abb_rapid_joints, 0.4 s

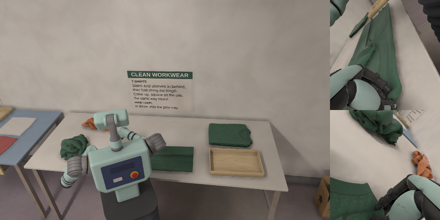R joints 51 11 -31 55 52 -62 12, 606 -39 15, 0 0 -100, 82 58 0, 9, tips 12 19 104, 18 39 104, 3 41 106. L joints 31 28 -37 95 90 -86 -23, 406 64 15, 1 0 -100, 0 100 0, 10, tips 12 -30 105, 18 -55 105, 4 -50 105. Torso joints 289. Base. Camera -1125 68 1449, 79 -26 -55, -34 -94 -6
T_ROB_R: MoveAbsJ [50.9,10.8,-31.2,55.0,51.9,-61.7,12.5], vmax, fine, tool0;
T_ROB_R: g_MoveTo 8.6;
T_ROB_R: Set_thumb [12.4,18.7,104.4];
T_ROB_R: Set_index [17.8,38.5,104.2];
T_ROB_R: Set_middle [3.0,41.3,105.7];
T_ROB_L: MoveAbsJ [30.9,27.8,-36.7,95.3,89.8,-85.7,-23.4], vmax, fine, tool0;
T_ROB_L: g_MoveTo 10.1;
T_ROB_L: Set_thumb [12.3,-29.7,104.6];
T_ROB_L: Set_index [17.5,-54.8,104.7];
T_ROB_L: Set_middle [3.5,-50.0,104.9];
Set_torso [289.1];
Set_base [0.0,0.0,0.0];

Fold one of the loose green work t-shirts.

T_ROB_R: MoveAbsJ [50.9,10.7,-31.2,54.6,51.8,-61.1,12.1], vmax, fine, tool0;
T_ROB_R: g_MoveTo 0.3;
T_ROB_R: Set_thumb [18.1,62.4,83.4];
T_ROB_R: Set_index [14.1,15.5,89.3];
T_ROB_R: Set_middle [4.6,28.3,96.9];
T_ROB_L: MoveAbsJ [30.9,27.7,-36.8,94.9,89.7,-85.7,-23.5], vmax, fine, tool0;
T_ROB_L: g_MoveTo 4.0;
T_ROB_L: Set_thumb [13.0,-38.0,104.8];
T_ROB_L: Set_index [17.5,-56.3,105.7];
T_ROB_L: Set_middle [3.7,-51.2,105.8];
Set_base [0.0,0.1,0.0];
